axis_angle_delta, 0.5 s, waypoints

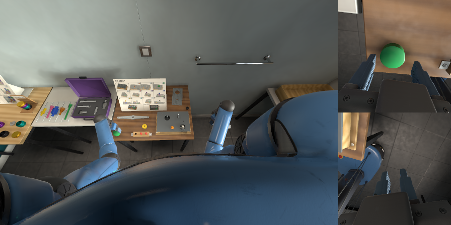R 340 -401 177, 0 0 -100, 28 -96 0, 22. L 485 347 56, 0 0 -100, -29 -96 0, 71. Base. Camera 92 -15 952, 45 -10 -88, -22 -98 0

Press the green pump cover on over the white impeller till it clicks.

right position: 0.0 0.0 0.0
left position: 0.0 0.4 -3.6
base: 0.0 0.0 0.0
